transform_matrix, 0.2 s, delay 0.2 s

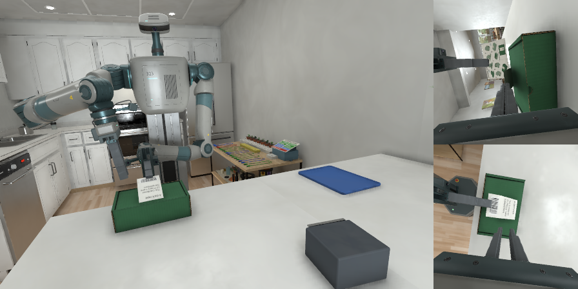R 640 -201 1099, 0 14 -99, 100 2 1, 20. L 570 -126 1050, 99 1 -14, -14 0 -99, 0. Base. Camera 1368 -119 1325, -93 30 -22, 32 95 -6
right matrix: -0.018 1.000 0.004 0.640 0.990 0.018 0.138 -0.201 0.138 0.006 -0.990 1.099; gripper: 0.020
left matrix: 0.014 -0.143 0.990 0.570 -1.000 0.002 0.015 -0.126 -0.004 -0.990 -0.143 1.050; gripper: 0.000
base: 0.000 0.000 0.000

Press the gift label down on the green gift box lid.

right matrix: -0.012 1.000 0.012 0.640 0.990 0.010 0.139 -0.124 0.139 0.014 -0.990 1.063
left matrix: 0.013 -0.147 0.989 0.563 -1.000 0.002 0.013 -0.126 -0.004 -0.989 -0.147 1.020
